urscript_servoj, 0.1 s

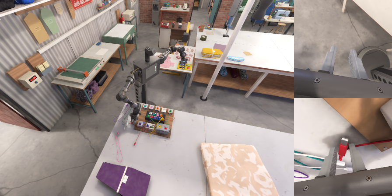R joints 91 68 -127 103 -70 -28 39, 379 -603 904, -1 -43 -90, 100 -3 0, 27. L joints 97 107 -73 127 -78 18 86, 335 523 1165, 46 -27 -85, -50 -87 0, 27. Torso joints 834. Base. Camera 1160 -1067 2391, -48 45 -75, 69 72 -1
servoj([1.5874, 1.1804, -2.2161, 1.7957, -1.2287, -0.4855, 0.6848]) # right
rq_move(193) # right
servoj([1.7015, 1.8742, -1.2725, 2.2223, -1.3671, 0.3063, 1.5029]) # left
rq_move(193) # left
set_torso([0.834])
set_base([0.000, 0.000, 0.0000])

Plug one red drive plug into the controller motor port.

servoj([1.6377, 1.1917, -2.1966, 1.8501, -1.3099, -0.4715, 0.7299]) # right
servoj([1.7014, 1.8743, -1.2730, 2.2215, -1.3668, 0.3063, 1.5020]) # left
set_base([0.000, 0.000, 0.0002])
